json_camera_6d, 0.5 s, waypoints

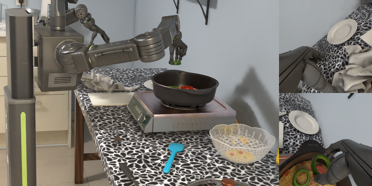R 157 -141 1967, -6 95 29, 51 -22 83, 46, tips 13 10 105, 20 68 106, 5 69 105, -8 35 48, -18 34 44. L -218 -256 2390, -5 96 29, -93 6 -37, 81, tips 13 10 103, 18 -89 104, 3 -90 105, -11 -90 102, -24 -88 86. Base. Camera 682, 5 -96 -29
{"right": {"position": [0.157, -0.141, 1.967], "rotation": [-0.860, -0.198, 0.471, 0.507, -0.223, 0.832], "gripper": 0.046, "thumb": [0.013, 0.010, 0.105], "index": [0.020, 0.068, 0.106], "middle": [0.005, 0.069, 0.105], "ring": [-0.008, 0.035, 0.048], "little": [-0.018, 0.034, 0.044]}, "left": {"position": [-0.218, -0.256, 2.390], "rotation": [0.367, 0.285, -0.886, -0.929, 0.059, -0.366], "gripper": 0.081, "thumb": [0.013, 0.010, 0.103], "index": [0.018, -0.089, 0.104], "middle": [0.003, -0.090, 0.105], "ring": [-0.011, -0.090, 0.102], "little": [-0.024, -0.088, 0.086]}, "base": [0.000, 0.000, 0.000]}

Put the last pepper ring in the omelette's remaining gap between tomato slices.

{"right": {"position": [0.256, -0.080, 1.937], "rotation": [-0.719, -0.239, 0.652, 0.693, -0.176, 0.699], "gripper": 0.031, "thumb": [0.013, 0.018, 0.104], "index": [0.020, 0.065, 0.105], "middle": [0.005, 0.067, 0.105], "ring": [-0.008, 0.035, 0.049], "little": [-0.018, 0.035, 0.044]}, "left": {"position": [-0.218, -0.256, 2.390], "rotation": [0.367, 0.286, -0.885, -0.929, 0.059, -0.366], "gripper": 0.081, "thumb": [0.013, 0.010, 0.103], "index": [0.018, -0.089, 0.104], "middle": [0.003, -0.090, 0.105], "ring": [-0.011, -0.090, 0.102], "little": [-0.024, -0.088, 0.086]}, "base": [0.000, 0.000, 0.000]}
